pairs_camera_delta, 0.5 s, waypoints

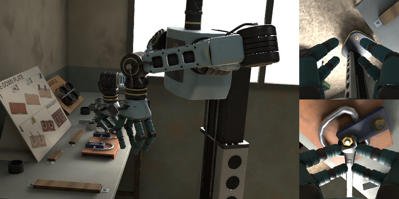R -154 132 1571, 1 94 33, -82 -18 55, 18, tips 19 -18 108, 19 17 108, -19 11 109, -19 -10 109. L -42 125 1048, -4 97 23, -70 -19 69, 33, tips 19 25 131, 19 -25 131, -19 -25 131, -19 25 131. Base. Camera 546, 4 -97 -24

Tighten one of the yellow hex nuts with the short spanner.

R: position x=+4 y=+0 z=-4 rotation rx=-0.5 ry=+11.5 rz=+2.8 grip=-15 thumb thumb_x=+0 thumb_y=+10 thumb_z=-7 index index_x=+0 index_y=-15 index_z=-11 middle middle_x=+0 middle_y=-16 middle_z=-14 ring ring_x=+0 ring_y=+16 ring_z=-15 | L: position x=-1 y=+0 z=+0 grip=-1 thumb thumb_x=+0 thumb_y=+0 thumb_z=+0 index index_x=+0 index_y=+0 index_z=+0 middle middle_x=+0 middle_y=-1 middle_z=+0 ring ring_x=+0 ring_y=+0 ring_z=+0 | base forward=+0 left=+0 turn_left=+0.0
